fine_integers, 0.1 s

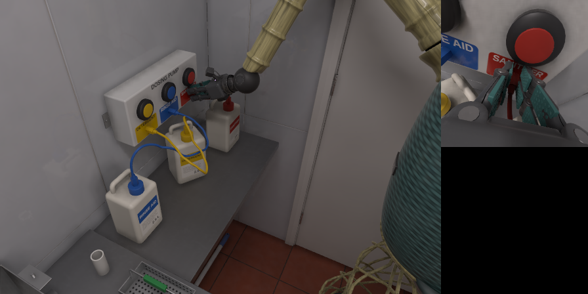R 879 -212 308, 90 -1 -44, 3 -100 8, 17. Camera 292 674 898, 37 -69 -63, -88 -48 0
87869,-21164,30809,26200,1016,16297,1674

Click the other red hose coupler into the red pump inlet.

87668,-21103,30861,26188,1015,16360,0
